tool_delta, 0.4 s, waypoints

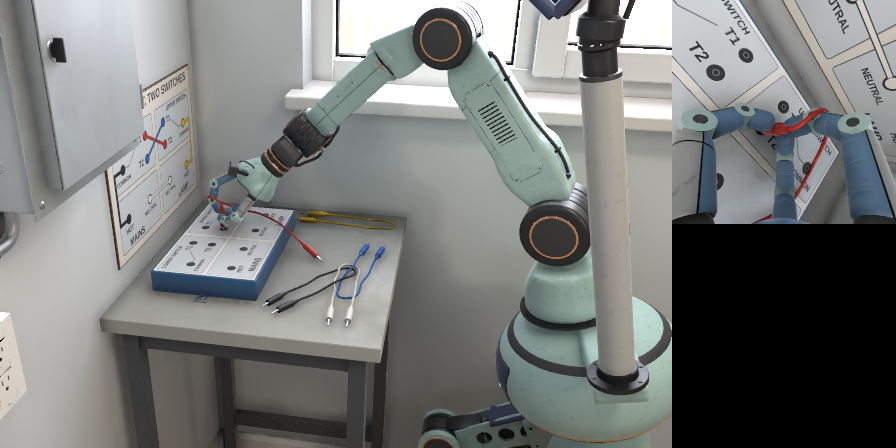R -233 594 1302, -73 69 -5, -24 -19 95, 6, tips 0 -18 133, 7 5 131, -4 4 132. Base. Camera 1465, 1 43 90, 100 -1 0

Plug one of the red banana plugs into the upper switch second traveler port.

R500500500501499500497t500502498i504502499m494502499
